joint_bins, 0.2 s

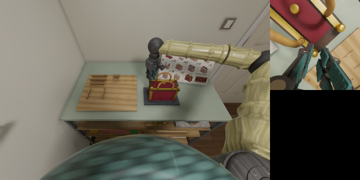R joints 91 55 86 116 90 87 44, 661 -221 181, 0 1 -100, -30 95 1, 19. Torso joints 705. Base. Head -10 51. Camera 126 -14 728, 62 -11 -78, -17 -99 0

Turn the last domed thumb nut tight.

132 128 125 128 130 128 49 42 123 128 128 128 128 128
